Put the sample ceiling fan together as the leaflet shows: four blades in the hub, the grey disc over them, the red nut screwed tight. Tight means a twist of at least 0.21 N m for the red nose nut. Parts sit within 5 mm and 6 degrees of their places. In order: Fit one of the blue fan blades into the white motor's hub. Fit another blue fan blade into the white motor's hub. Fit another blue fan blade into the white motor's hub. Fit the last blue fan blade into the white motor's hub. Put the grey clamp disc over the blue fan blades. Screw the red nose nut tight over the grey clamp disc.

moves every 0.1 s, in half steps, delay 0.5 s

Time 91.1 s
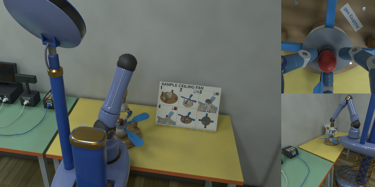C533 R480773588500600500414499449038t500473646i523513647m476513647e493647538

R502500501500392500500
R500500500500432500500
hold
hold
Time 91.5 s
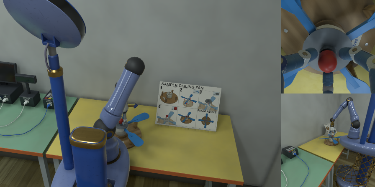C533 R480773588500600499474499403038t500473646i523513647m476513647e503651536

hold
Rt500504501i495497500m505497500
R497498501500504500500
R497498501500506500500t500505500m505497500
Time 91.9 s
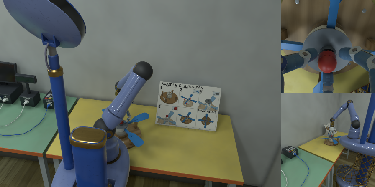C533 R481773588500600500525500403038t500473646i523513647m476513647e509655536

R500500500500508500500t500506500i495497500m505497500
R501500498500518500500t500506500i495497500m505497500
R501500498500536500500t500501499i498499499m503499499
R501500498500570500500t500506496i491496495m509495495
R499500497500600500500t500512494i485493492m515491491
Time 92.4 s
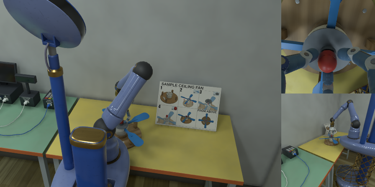C533 R480772588500600500523500403030t500477647i520511647m480511647e509655536

R498500499500614500500t500516493i482491490m518489489
R498500499500616500500
R499498497500616500500
R499498497500616500500t500514493
